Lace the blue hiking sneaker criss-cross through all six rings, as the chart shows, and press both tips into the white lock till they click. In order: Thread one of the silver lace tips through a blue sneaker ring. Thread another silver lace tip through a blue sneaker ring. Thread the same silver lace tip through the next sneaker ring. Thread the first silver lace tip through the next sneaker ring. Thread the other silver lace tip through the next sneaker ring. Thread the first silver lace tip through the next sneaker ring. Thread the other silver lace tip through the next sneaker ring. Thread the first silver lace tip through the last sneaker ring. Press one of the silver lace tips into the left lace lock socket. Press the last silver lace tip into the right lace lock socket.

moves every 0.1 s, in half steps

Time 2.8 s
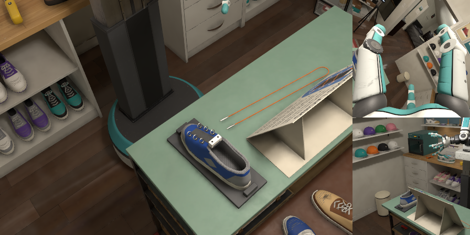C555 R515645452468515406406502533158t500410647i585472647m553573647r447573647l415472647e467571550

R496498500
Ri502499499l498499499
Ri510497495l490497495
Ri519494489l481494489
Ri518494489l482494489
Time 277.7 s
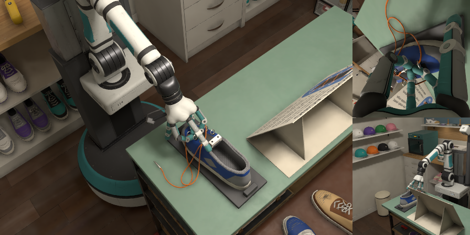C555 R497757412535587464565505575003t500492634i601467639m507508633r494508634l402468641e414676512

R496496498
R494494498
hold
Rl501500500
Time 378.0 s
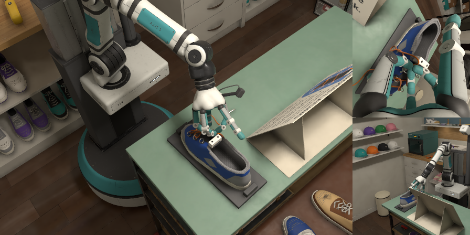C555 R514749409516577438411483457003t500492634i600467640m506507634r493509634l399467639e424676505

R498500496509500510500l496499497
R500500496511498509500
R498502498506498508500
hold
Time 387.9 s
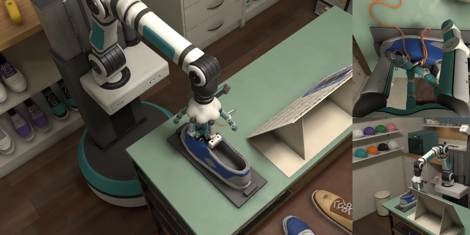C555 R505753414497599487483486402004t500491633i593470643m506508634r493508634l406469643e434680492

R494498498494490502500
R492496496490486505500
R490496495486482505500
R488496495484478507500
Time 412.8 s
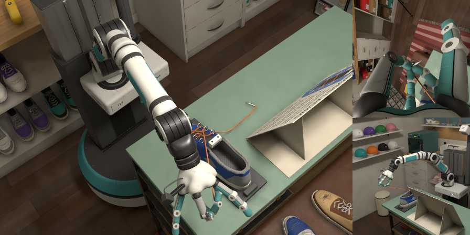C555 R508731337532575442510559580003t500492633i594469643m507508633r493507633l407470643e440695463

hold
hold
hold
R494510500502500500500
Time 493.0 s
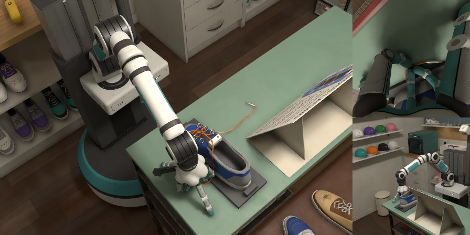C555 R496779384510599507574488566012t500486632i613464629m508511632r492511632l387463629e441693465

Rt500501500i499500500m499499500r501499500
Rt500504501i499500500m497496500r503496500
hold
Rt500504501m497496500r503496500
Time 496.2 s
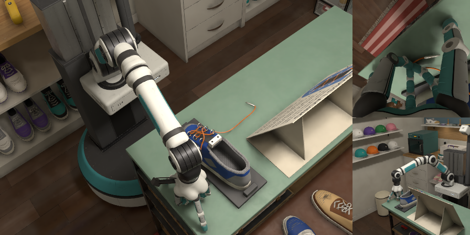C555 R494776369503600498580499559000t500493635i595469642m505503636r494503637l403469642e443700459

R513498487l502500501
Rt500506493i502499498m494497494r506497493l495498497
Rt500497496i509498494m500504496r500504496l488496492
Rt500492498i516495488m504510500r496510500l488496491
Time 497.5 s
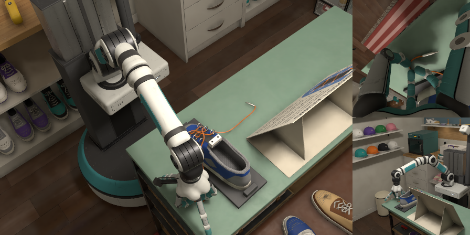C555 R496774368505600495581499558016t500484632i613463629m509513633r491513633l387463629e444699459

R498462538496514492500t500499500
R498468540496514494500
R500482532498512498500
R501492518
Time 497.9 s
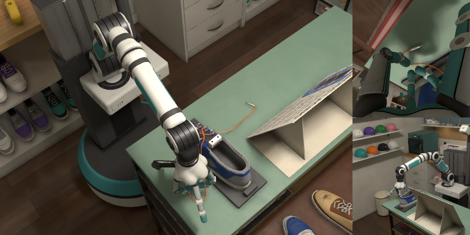C555 R496768375508599491587498550018t500483632i613463629m510514633r490513633l387463629e440692468

R498496506502502500500
hold
R498498500
hold
hold
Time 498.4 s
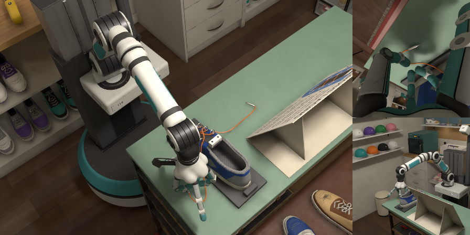C555 R497768376507599492587498549018t500483632i613463629m510514633r490514633l387463629e440692468

R492508500502506502500m499499499r501499499
R484520497506512504500t500503498i497501503m498498498r502497498l503501503
R478534495510516507500t500501500i500500501m500499500r501499500l500501500
R476542495511518509500t500502499i498501502m499498499r501498499l502501502
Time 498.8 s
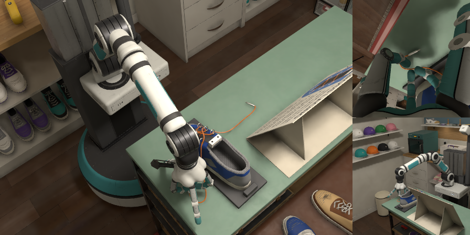C555 R494771375505600495590498544015t500484632i612463630m509513632r491512632l388463630e441694465

R482536495506512506500t500502499i495502505m499498499r502498499l506502505
R490526499504506502500t500500501i501500499m500500501r500500501l499499499
R496516500r499501501
R498510500
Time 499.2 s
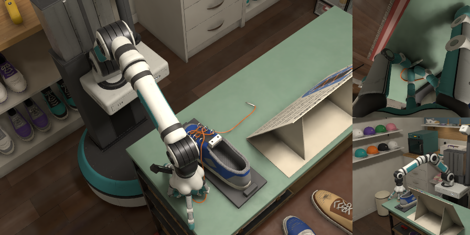C555 R491779375501600500593499536013t500485632i611464631m509512632r492511633l389464631e442696462

hold
Rr500501500l499500499
Rt500501500m499499500r501499500
Rt500505500m497496500r503496500
hold
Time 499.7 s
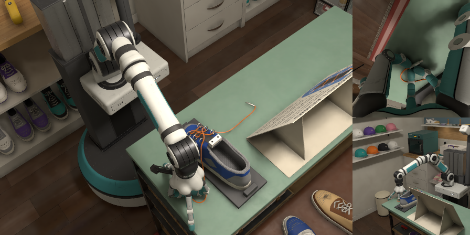C555 R491780375501600499593500536009t500488632i613463629m507510633r492510633l387463629e442696462

Rt500505500m497496500r503496500
Rt500505500m497496500r503496500
Rt500500501m499500500r504496500
Rt500499500r505495501
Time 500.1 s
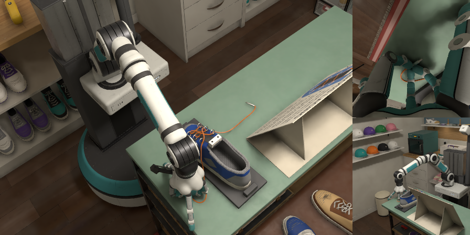C555 R491779375501600499593499536004t500491633i613463629m507508634r494507634l387463629e442696462

Rt500502498m498498498r502499498
Rt500505497i497501503m496497497r502498497l503501503
Rt500506497i494502505m496496497r502498496l506502505
Ri494502505l506502505
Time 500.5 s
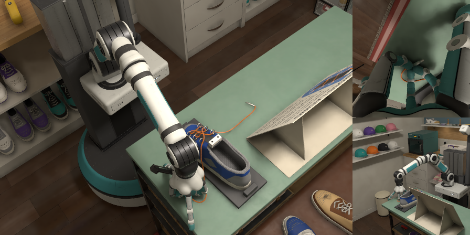C555 R491779375501600499593499536003t500491633i609465633m507509634r494506633l391465632e442696462

Ri494502505l506502505
Ri494502505l506502505
Ri494502505l506502505
Ri494502505l506502504
Ri494502505l506502504
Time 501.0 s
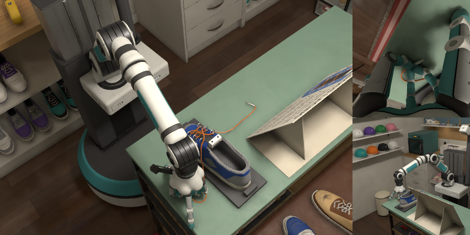C555 R491779375500600499593500536003t500492633i607465635m507509634r494506633l395466636e442696462

R498498502498500498500
R498490502498500496500i495501503l506502504
R498478502496500494500i496501503l506502504
R498470502492500492500l507502504
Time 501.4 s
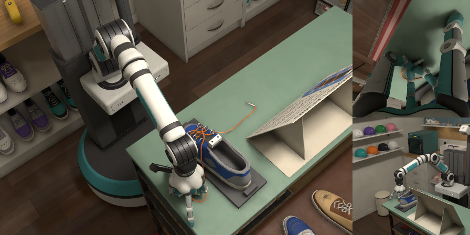C555 R491778375502600498593499536003t500492633i603467638m507509634r494506633l400468639e441695464

R498470502
R498480500496500496500
R498490500
R498496502
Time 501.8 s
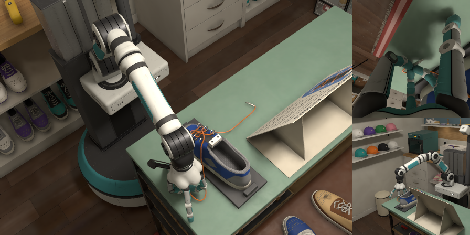C555 R491773375505600494593497536003t500492633i600467640m507509634r494506633l406469643e439692466

hold
hold
hold
R498484502496500494500
R496464504487502489500
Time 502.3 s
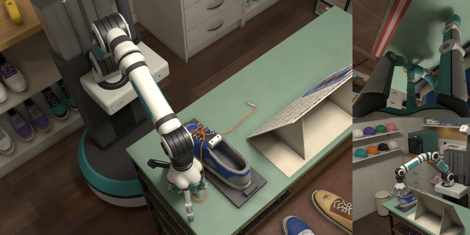C555 R491772375507600493593496536003t500492633i600467640m507509634r494506633l406469643e439691467

R496438508479502481500
R499422514473500475500
R503420524471492475500
R510426536471482477500
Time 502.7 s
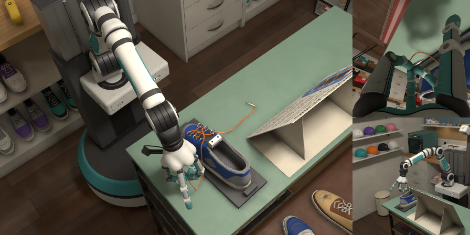C555 R492757377523594475591488539003t500492633i600467640m507509634r494506633l406469643e430682482

R516432545473472481500
R521440553473466483500
R525454553473466483500
R527468549473468483500
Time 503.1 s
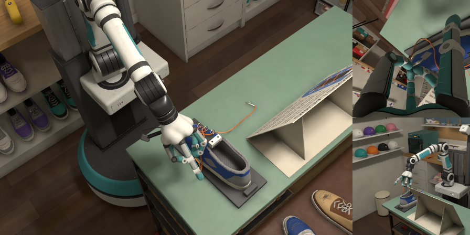C555 R497745387540584464579487559003t500492633i600467640m507509634r494506633l406469643e422677499

R528482547475468479500
R530492544477468477500
R526500537481474481500
R522506529485482487500
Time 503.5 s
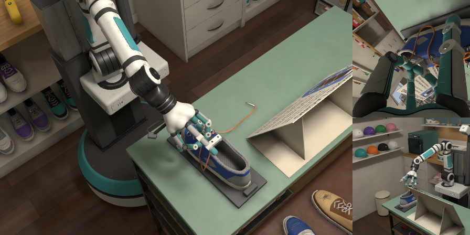C555 R505741397562568462560490580003t500492633i600467640m507509634r494506633l406469643e417676507

R515512519492490492500
R509514512
R504510506500498498500
R504506502
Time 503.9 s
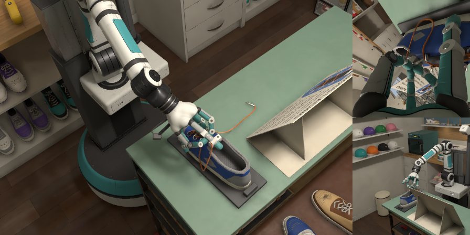C555 R508744400566564462555492583003t500492633i600467640m507509634r494506633l406469643e416676508

hold
hold
hold
hold
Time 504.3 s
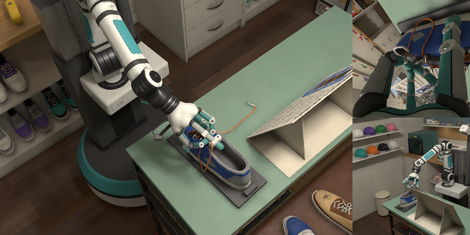C555 R508744400567564462555491583003t500492633i600467640m507509634r494506633l406469643e416676508

hold
hold
hold
hold
hold
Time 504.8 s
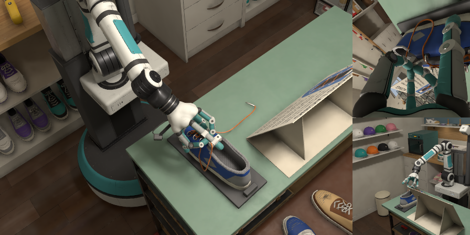C555 R508744400567564462555491583003t500492633i600467640m507509634r494506633l406469643e416676508

R496500502502500502500
R496502502506500504500
R494504502510500501500
R492506502514498501500
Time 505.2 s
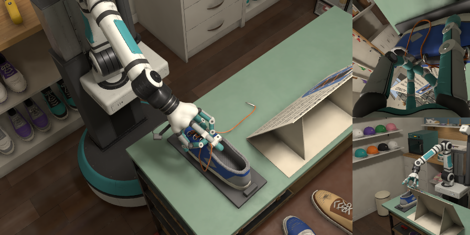C555 R508745401566567465556489582003t500492633i600467640m507509634r494506633l406469643e417676507

R492510502516498499500
R492512502518498499500
R492510500520500499500
R494510500522500503500
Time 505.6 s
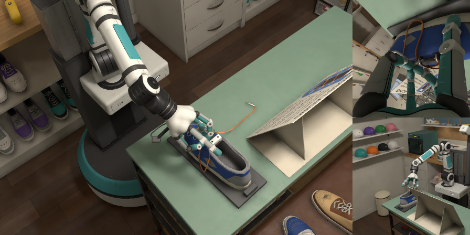C555 R506748401566571475555477580003t500492633i600467640m507509634r494506633l406469643e419676504

R494508500524500505500
R494508500524502507500
R496506500518502505500
R498504500510502503500
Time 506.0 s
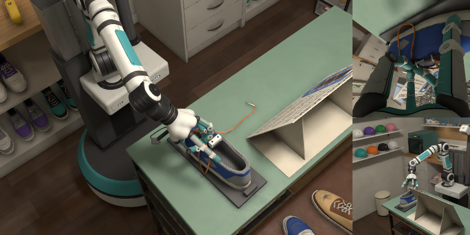C555 R506750402563576486557467576003t500492633i600467640m506509634r494506633l406469643e421677498

R498500500504500502500m497495496
hold
hold
Rt500502498i503499498m497496497r503498498l499500500
Ri504499497l497499498
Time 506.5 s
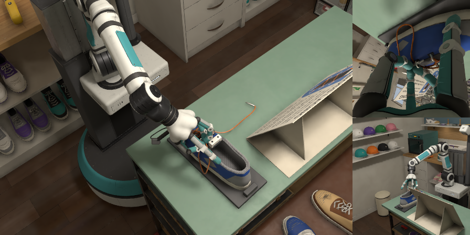C555 R506750402562577488557465574003t500492633i600467640m506509634r494506633l406469643e422677497

Rl496499498
hold
Ri503499498l497499498
Ri504499497m498496497
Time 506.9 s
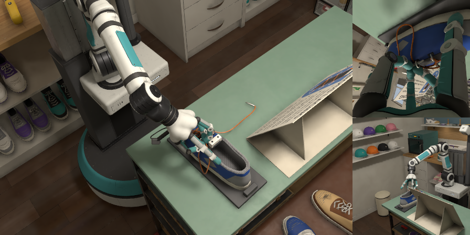C555 R506750402562577488557465574003t500492633i603466638m506509634r494506633l402468640e422677497

Rt500501498i504499497m499497497r502500498l495499497
R498500500t500497500i505499496m501500498r500503499l490497493
Rt500494500i507497493m502502499r498505499l487496490
Ri507498494
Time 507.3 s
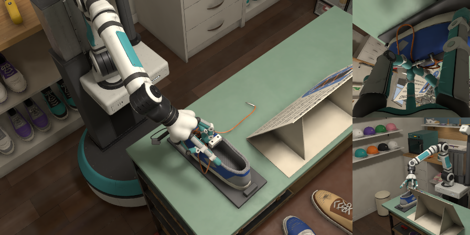C555 R506750402562577488557465574007t500489632i608465634m506510633r493508632l393465634e422677497

Ri504499497m503502499
Ri504499496m503501500
R500500502m503501500
Rm503501501
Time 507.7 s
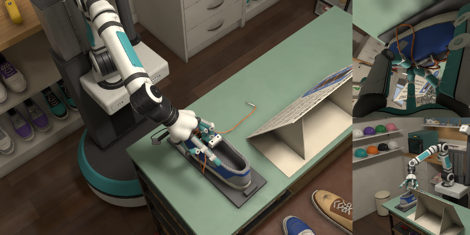C555 R506750402562577488557465574012t500486633i612464630m508512632r492511632l388464630e422677497

R502502504
hold
R500500502m502500501
hold
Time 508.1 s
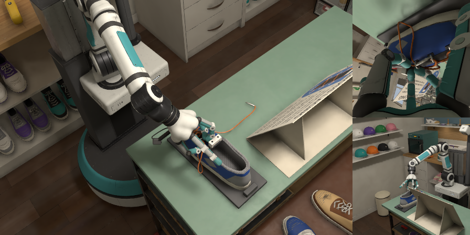C555 R507751402562577488557465574012t500486632i613464629m508512632r492511632l388464630e422677497

Rm502500502
hold
hold
Rm502499501
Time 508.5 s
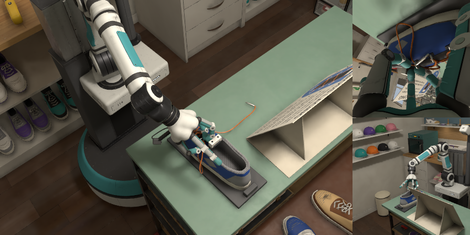C555 R507751402562577488557465574013t500486632i613464629m509512633r492511632l388464630e422677497

Rt500499501
hold
hold
hold
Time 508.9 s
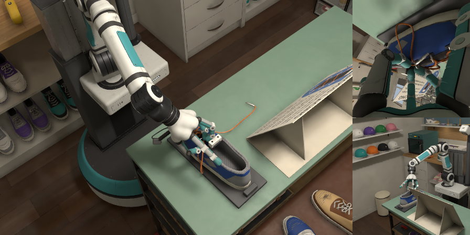C555 R507751402562577488557465574012t500486632i613464629m509512633r492511632l388464630e422677497

hold
hold
Rt500499501m501499500
hold
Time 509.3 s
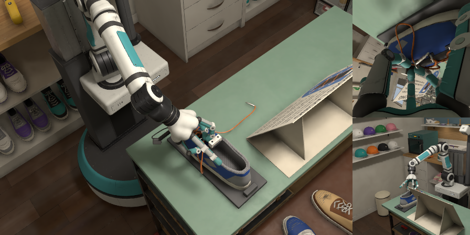C555 R507751402562577488557465574012t500486632i613464629m508512633r492511632l388464630e422677497

hold
hold
hold
hold
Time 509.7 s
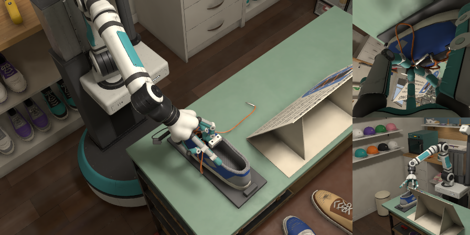C555 R507751402562577488557465574012t500486632i613464629m508511633r492511632l388464630e422677497

Rt500499502
hold
hold
R494488504497504510500
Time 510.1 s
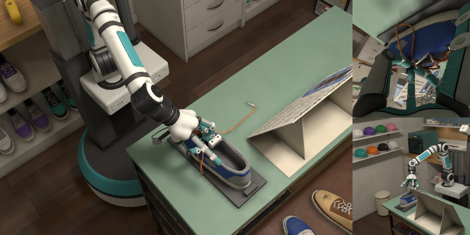C555 R506751402561578488558466574012t500486633i613464629m508512633r492511632l388464630e422677497

R489478511491510520500t500499501
R483482521487512523500
R477496527485512525500t500500499
R477508527485512523500t500501499m499501500
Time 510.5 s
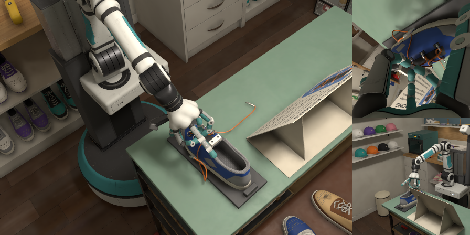C555 R502749406545586475569485571013t500485633i613464629m509511633r492511632l388464630e419676504

R481516523487512521500
R491522511491508514500
R502522498492504508500
R504520494
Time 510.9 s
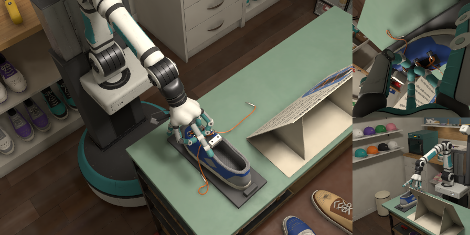C555 R501754408535588467573496568012t500486633i613464629m508512633r492511632l388464630e418676507

R502512496500502502500
R500504498
R500502500500500500500
hold
Rt500502500m500499501r501499501
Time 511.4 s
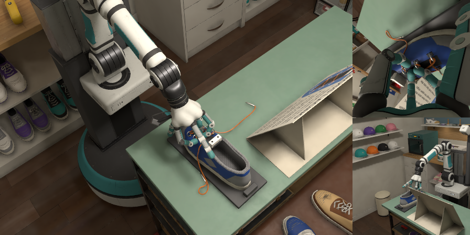C555 R501755408534588467574497567012t500486633i613464629m507511632r492511632l388464630e419676506

Rt500506499m498497501r503496500
Rm498497501r503496500
R498500498t500505500m498497501r503496500
Rt500505500m497496500r504496500
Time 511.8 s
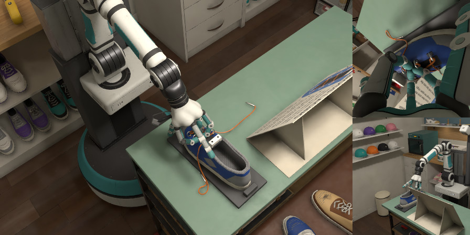C555 R502754408534588467574497567003t500492633i613464629m506508633r493508634l388464630e419676506

Rt500505500m497496501r505495501
Rt500505500m496495502r505494501
Rt500505500m495495501r506494499
Rt500506499m494494499r506494497
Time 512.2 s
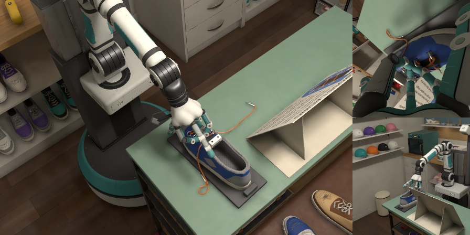C555 R501754408534588467574497567000t500495636i613464629m506506636r494505638l388464630e419676506

Rt500505498m495496498r504497497
Rt500505495i498500502m495495496r506495495l501500501
Rt500506493i495501504m494494495r507494494l506502505
Ri494502505
Ri494502505l506502505
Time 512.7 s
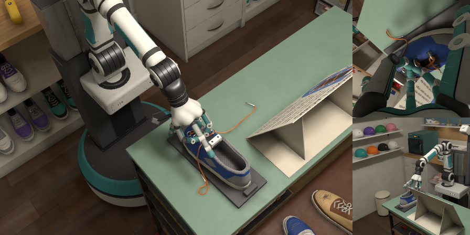C555 R501754408534588467574497567000t500495635i609465632m505505636r494505637l392465633e418676506

Ri494502505l506502505
Ri494502505l506502505
Ri494502504l506502504
Ri494502504l505502503
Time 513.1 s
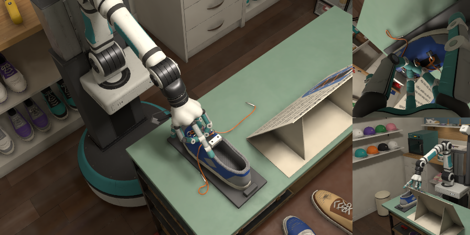C555 R501754408534588467574497567000t500495635i602467638m505505636r494505637l399467639e419676506

Ri494502504l504501502
Ri493502504l505501503
Rl505501503
hold
